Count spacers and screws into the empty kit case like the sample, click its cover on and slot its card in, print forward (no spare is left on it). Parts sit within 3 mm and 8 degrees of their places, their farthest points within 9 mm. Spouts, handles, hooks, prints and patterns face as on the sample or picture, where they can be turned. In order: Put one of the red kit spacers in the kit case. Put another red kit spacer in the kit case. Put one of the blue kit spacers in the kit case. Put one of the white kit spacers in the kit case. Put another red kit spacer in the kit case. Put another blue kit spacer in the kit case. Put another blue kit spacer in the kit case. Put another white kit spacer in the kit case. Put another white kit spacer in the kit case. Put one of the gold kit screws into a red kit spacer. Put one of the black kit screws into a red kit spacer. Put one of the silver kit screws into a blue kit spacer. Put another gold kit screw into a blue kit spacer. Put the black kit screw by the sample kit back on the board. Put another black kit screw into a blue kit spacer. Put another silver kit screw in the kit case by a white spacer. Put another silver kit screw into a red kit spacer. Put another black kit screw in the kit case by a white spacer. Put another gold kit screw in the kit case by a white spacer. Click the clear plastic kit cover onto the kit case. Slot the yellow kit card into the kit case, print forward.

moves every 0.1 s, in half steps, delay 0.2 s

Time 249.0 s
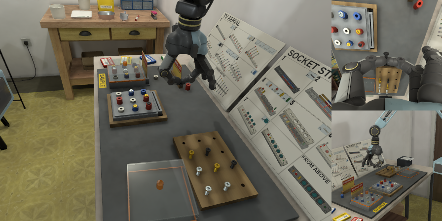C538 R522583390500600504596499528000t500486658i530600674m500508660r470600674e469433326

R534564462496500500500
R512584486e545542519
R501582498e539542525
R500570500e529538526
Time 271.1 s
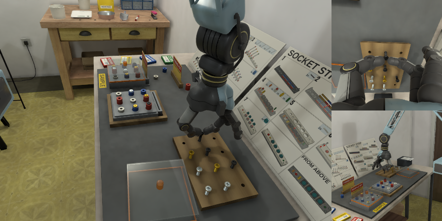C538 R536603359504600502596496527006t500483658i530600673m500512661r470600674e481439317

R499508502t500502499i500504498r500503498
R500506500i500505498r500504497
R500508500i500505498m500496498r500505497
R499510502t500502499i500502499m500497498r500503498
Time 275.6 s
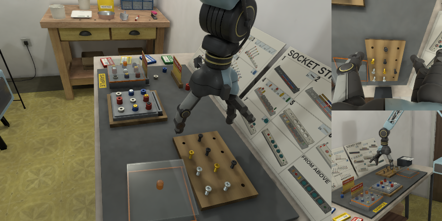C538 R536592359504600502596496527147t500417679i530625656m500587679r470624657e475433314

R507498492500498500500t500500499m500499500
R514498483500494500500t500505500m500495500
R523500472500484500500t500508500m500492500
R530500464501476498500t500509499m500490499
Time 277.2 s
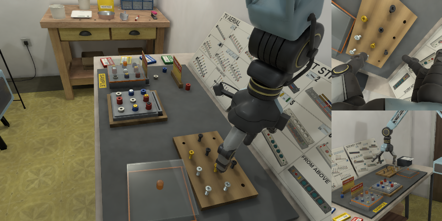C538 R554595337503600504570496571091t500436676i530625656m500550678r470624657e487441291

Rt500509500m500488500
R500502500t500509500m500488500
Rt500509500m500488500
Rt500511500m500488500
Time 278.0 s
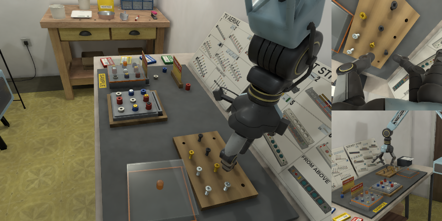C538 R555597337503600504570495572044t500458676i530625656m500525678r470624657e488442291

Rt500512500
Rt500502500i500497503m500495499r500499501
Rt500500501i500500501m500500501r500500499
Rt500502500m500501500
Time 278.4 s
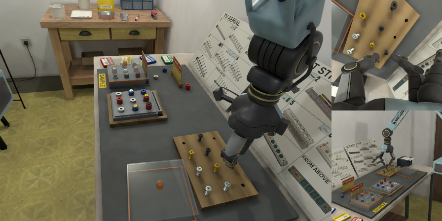C538 R555597337503600504570495572028t500471676i530625656m500522678r470624657e488442291

Rt500502500m500501500
Rt500504499i500498502m500496499r500501499
Rt500502500i500501499m500501500r500505496
Rt500503500i500501499
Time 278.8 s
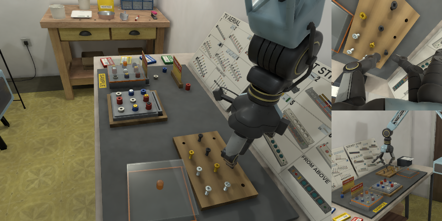C538 R555597337503600504570495572026t500472676i530624658m500521678r470620661e488442291

hold
Rm500501500
Ri500502498
hold
R500504500
R500512500
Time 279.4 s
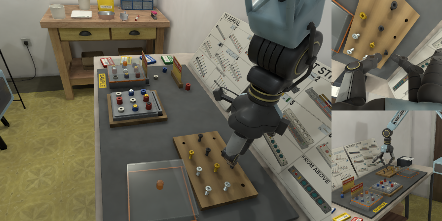C538 R555597337503600504570495572024t500475676i530623659m500522678r470623658e488442291

R501518498
R500522500
R500520500
R500516500t500501500i500502498
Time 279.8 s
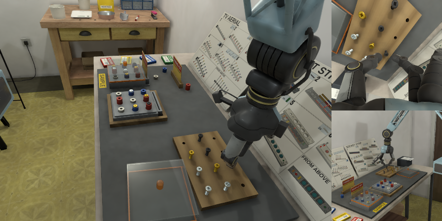C538 R555600337503600504570495572024t500475676i530623659m500522678r470623658e490444292

R500510500t500504500m500496500
R498506499t500505500m500495500
R498504499t500505500m500495500
R500502500t500505500m500495500
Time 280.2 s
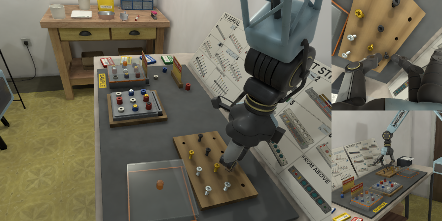C538 R555603337503600504570495572021t500477676i530622659m500521678r470623658e491445292

Rt500505500m500495500
Rt500505500m500495500
Rt500502499m500497499r500501499
Rt500504498i500500499m500492497r500499501
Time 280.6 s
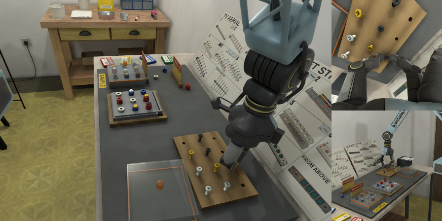C538 R555603337503600504570495572012t500482676i530622659m500516679r470623658e491445292

Rt500506497i500496504m500488495r500494505
Rt500507497i500492506m500488495r500491507
Rt500508497i500492506m500488495r500491507
R500492500i500492506r500492506
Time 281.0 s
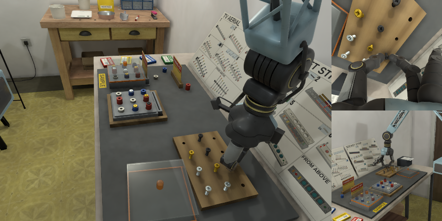C538 R555603337503600504570495572010t500483676i530618663m500515678r470620661e491445292

R500478500i500492505r500492505
R494454506i500494504r500492505
R486432513500498500500r500493504
R469428533500494500500i500495503r500492504
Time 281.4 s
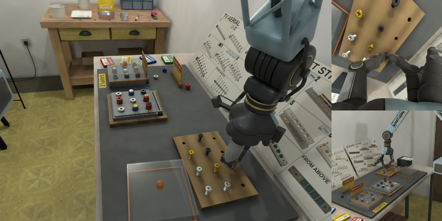C538 R555600337503600504570495571009t500483676i530608670m500515678r470609669e488442292

R449442556499492502500
R438462573499492502500i500497502r500494503
R431476580500492500500i500498501r500494503
R428488581500492500500e474484538
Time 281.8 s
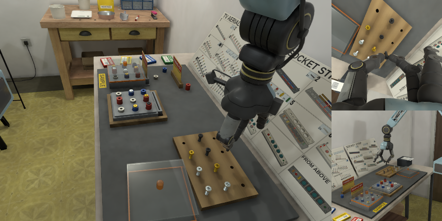C538 R546586346503600504567495574009t500483676i530603673m500515678r470600674e479434296

R428494581499492502500e480490539
R430498582499492502500e482492543
R428500581500492500500i500499500r500499500
R428500581502492501500
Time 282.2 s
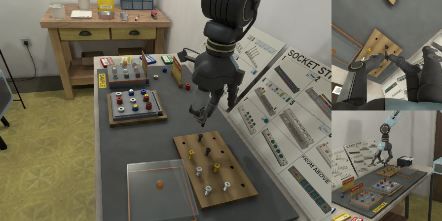C538 R531584364503600504562495578009t500483676i530601674m500515678r470596676e473431305

R429498579502492501500i500498501
R429500579500492500500i500497501
R428500581500492500500
R428500581502492501500
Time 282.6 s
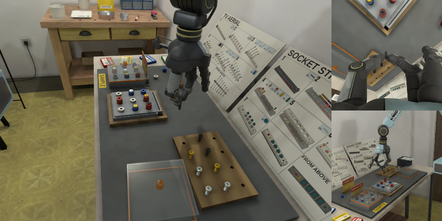C538 R515584381503600504557495582009t500483676i530600674m500515678r470595676e468429316

R432500579502492501500i500497501
R436500572500492500500
R444500562500492500500
R455502550
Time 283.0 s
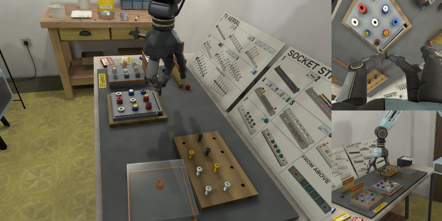C538 R500584399503600504552495585009t500483676i530596676m500515678r470595676e464430326

R465502540502496501500
R473502531
R480502523
R488504514
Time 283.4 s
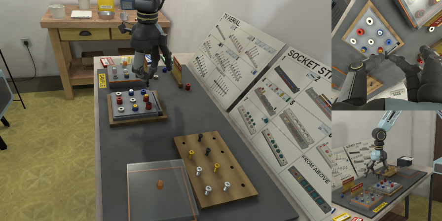C538 R490585409502600504549495587009t500483676i530595676m500515678r470595676e462431332

R493504508
R495502504
hold
R500500500
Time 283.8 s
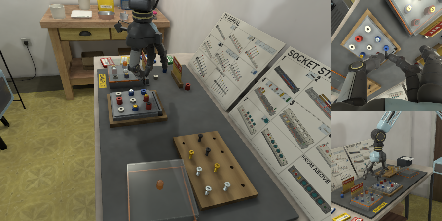C538 R488585412502600505549495587009t500483676i530595676m500515678r470595676e461431334

hold
hold
hold
R501510498
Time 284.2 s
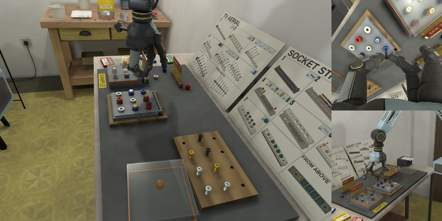C538 R487585413502600505549495587009t500483676i530595676m500515678r470595676e461432334

R501520498
R502522501
R500520500
R498516499e510510506
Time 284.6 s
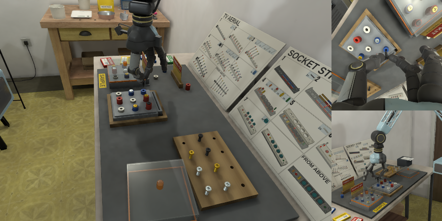C538 R488589413502600505549495587009t500483676i530595676m500515678r470595676e463433336

R500514500
R502510501
R500506500
hold
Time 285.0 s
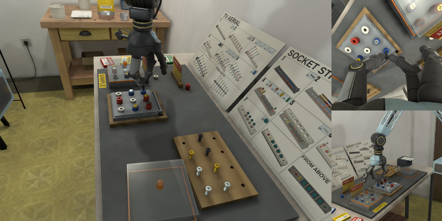C538 R488592413502600505549495587009t500483676i530595676m500515678r470595676e465435337

hold
hold
R500506500
R500514500
R500520500
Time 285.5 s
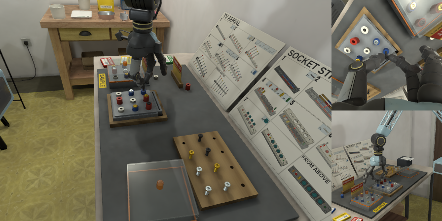C538 R488592413502600505549495587009t500483676i530595676m500515678r470595676e465435338

R500522500t500506498m500491497
R500520500t500502499m500497499
R500516500t500499500m500501500
R501512498
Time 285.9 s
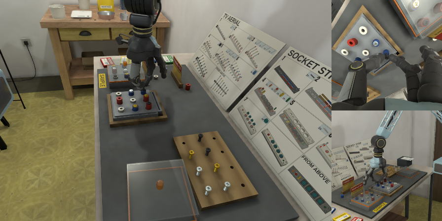C538 R488597413502600505549495587009t500483676i530595676m500515678r470595676e466438340

R501508498t500499500
Rt500499500m500500499
Rt500497500m500503500
Rt500493500i500510495m500507500r500510495
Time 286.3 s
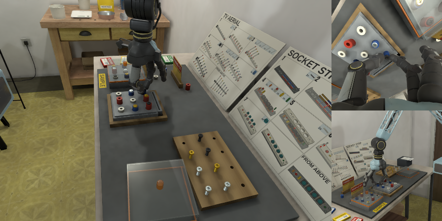C538 R488599413502600505549495587013t500481676i530595676m500517678r470595676e467439341

Rt500494500i500519489m500506500r500517491
Rt500496500i500520488m500503500r500517490
R500498500t500499500i500518488r500516489
R500488500i500513491r500513490
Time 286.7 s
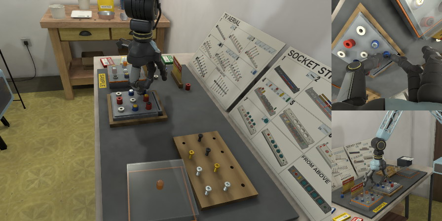C538 R488599413502600505549495587024t500476676i530607669m500522678r470606670e467439341

R502476497i500508493r500510493
R513466477i500504496r500506495
R529464454i500502498r500504497
R542472432
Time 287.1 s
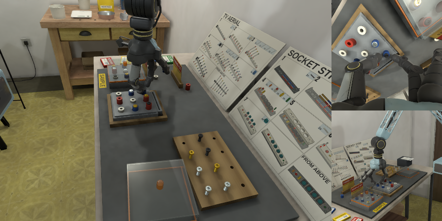C538 R488596412502600505549495587024t500475676i530622659m500523678r470623659e466436338

R549484419r500504496
R553492415r500502498
R557496413
R555498412r500503498
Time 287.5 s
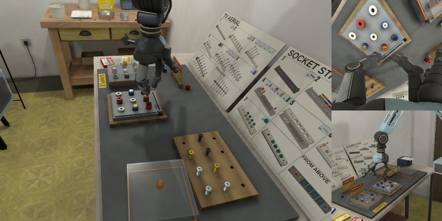C538 R498591397502600505549494587024t500475676i530624657m500523678r470624658e467432325

R555500412
R554500414r500502498
R554500414e518500441
R555500412e518502441
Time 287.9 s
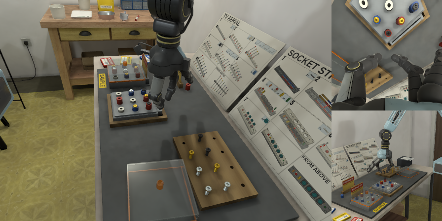C538 R510590378502600505548495587024t500475676i530624657m500523678r470624657e471430312

R555500412e514502443
R554500414e513502445
R554500414e513504445
R555500412e513506445
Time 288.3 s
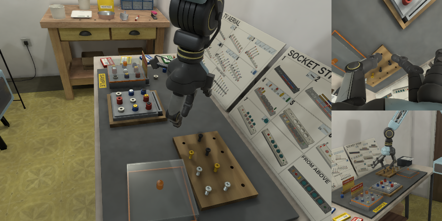C538 R522590359502600505548495587024t500475676i530624657m500523678r470625656e475431299

R554500414e512508447
R552504417e514510451
R550506420e515512453
R545508429e514514460
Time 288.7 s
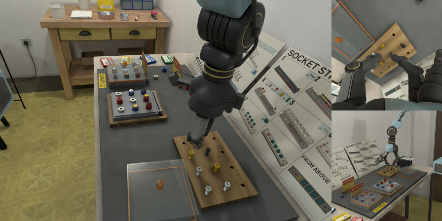C538 R534591340502600505548495587024t500475676i530624657m500523678r470625656e478433287

R537510440e513514469
R529514454e513514477
R523514465e513512482
R514516476e511512488
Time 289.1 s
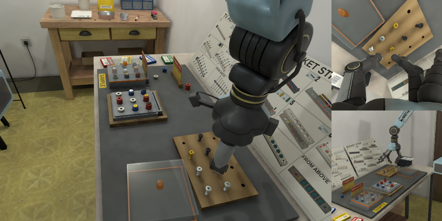C538 R543593325502600505549495587024t500475676i530624657m500523678r470625656e481436279

R509516484
R506512494
R504506498
R500504500
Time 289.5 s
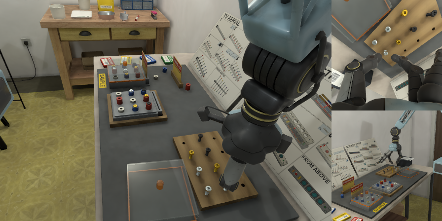C538 R546596320502600505549495587024t500475676i530624657m500523678r470625656e483438277

hold
hold
hold
R498508499
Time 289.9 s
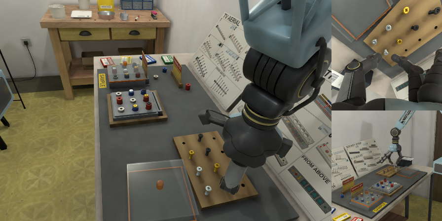C538 R547597320502600505549495587024t500475676i530624657m500523678r470625656e484438277

R498516499
R500520500
R500520500
R501518498
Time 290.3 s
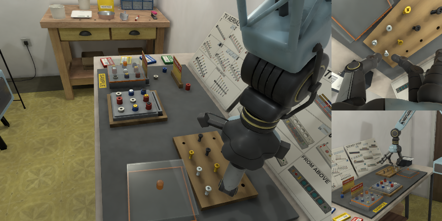C538 R546600320502600505549495587024t500475676i530624657m500523678r470625656e485440277

R501514498t500502500m500498500
R500510500t500505500m500495500
R500506500t500505500
Rt500505500m500495500
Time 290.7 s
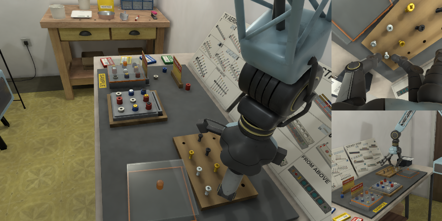C538 R547603320502600505549495587021t500477676i530624657m500521678r470625656e487442278

R500500500t500505500m500495500
Rt500505500m500495500
Rt500502500m500498500
Rt500503499i500499501m500495498r500498502
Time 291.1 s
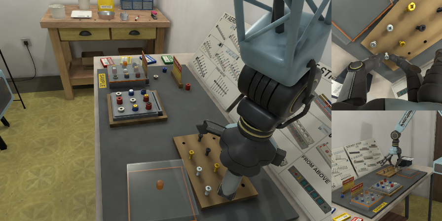C538 R547603320502600505549495587011t500482676i530624657m500516679r470625656e487442278

Rt500505498i500495505m500491496r500494505
Rt500507497i500493506m500488495r500493506
Ri500492506r500493506
R500498500t500508497i500492506m500488496r500492506
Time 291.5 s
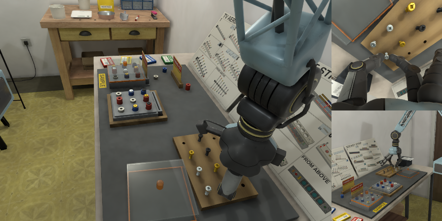C538 R547603320502600505549495587010t500482676i530621660m500515678r470621660e487442278

R500486500i500492506m500488495r500492506
R499470502i500492505r500492506
R490446510i500492505r500492505
R481428521i500492505r500492505
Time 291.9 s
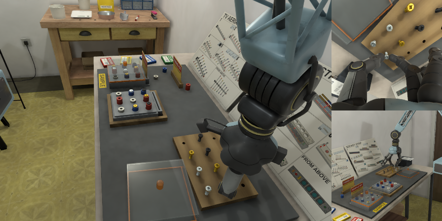C538 R547600320502600505549495587009t500483676i530611668m500515678r470612667e485440278

R460434546i500492505
R443452567i500492505r500494503
R434470580
R430482582i500497501r500495502
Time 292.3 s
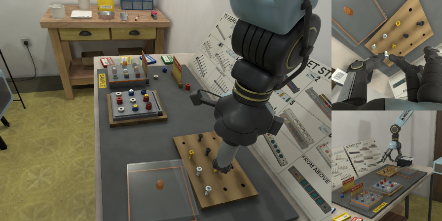C538 R539587329503600505549495587009t500483676i530601674m500515678r470604672e475431282

R430492582r500495502
R432498583r500495502
R429500584i500497501r500496502e485492547
R429498584e483492546
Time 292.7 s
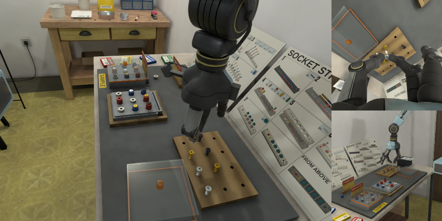C538 R523585347503600504549495587009t500483676i530598675m500515678r470597675e469426293

R430498582e481494549
R430500582e482496552
R430500582e484498553
R430500582e484498553
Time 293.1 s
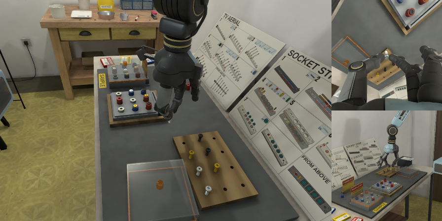C538 R507584366503600504549495587009t500483676i530595676m500515678r470595676e464424304

R430500582e483502550
R431500580e483504550
R440500572e486504545
R449502561
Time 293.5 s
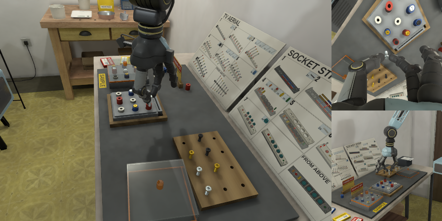C538 R492585384503600504549495587009t500483676i530595676m500515678r470595676e460424316

R459502548
R467502537
R476502526
R485504519
